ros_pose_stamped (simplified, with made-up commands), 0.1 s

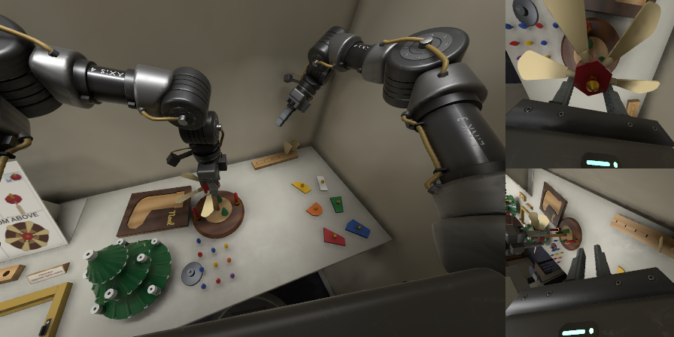R 659 -196 258, -14 60 -79, 69 -51 -51, 18. L 463 54 184, 0 0 -100, 100 -8 0, 51. Base. Camera 129 -12 606, 67 -10 -74, -15 -99 0
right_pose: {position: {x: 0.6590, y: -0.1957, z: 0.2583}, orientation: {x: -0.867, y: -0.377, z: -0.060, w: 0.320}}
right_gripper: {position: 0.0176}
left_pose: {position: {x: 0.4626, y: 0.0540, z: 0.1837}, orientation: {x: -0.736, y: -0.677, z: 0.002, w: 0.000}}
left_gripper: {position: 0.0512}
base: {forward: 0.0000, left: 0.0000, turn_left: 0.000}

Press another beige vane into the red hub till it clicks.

right_pose: {position: {x: 0.6781, y: -0.2208, z: 0.2237}, orientation: {x: -0.893, y: -0.376, z: -0.068, w: 0.237}}
left_pose: {position: {x: 0.4653, y: 0.0535, z: 0.1836}, orientation: {x: -0.686, y: -0.727, z: 0.002, w: 0.000}}
left_gripper: {position: 0.0417}
